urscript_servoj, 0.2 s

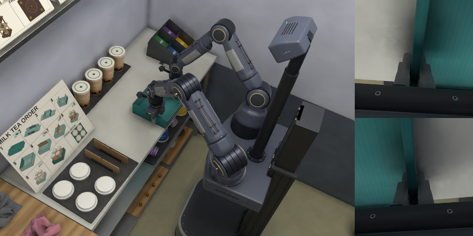R joints -5 46 -13 98 -19 37 15, 484 -227 27, -1 0 -100, -7 -100 0, 9. L joints -32 63 -11 82 -11 45 31, 497 -25 28, -1 0 -100, -7 -100 0, 9. Torso joints 523. Base. Camera 6 1114 1564, 20 -60 -77, -91 -41 9
servoj([-0.0921, 0.8041, -0.2263, 1.7158, -0.3231, 0.6428, 0.2700]) # right
rq_move(234) # right
servoj([-0.5603, 1.1047, -0.1923, 1.4247, -0.1959, 0.7916, 0.5430]) # left
rq_move(234) # left
set_torso([0.523])
set_base([0.000, 0.000, 0.0000])

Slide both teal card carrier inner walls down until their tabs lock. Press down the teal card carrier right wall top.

servoj([-0.0687, 0.8648, -0.2071, 1.5803, -0.3079, 0.7106, 0.2417]) # right
rq_move(238) # right
servoj([-0.5174, 1.1674, -0.1862, 1.2760, -0.1919, 0.8645, 0.5092]) # left
rq_move(238) # left
set_base([0.000, 0.000, 0.0003])
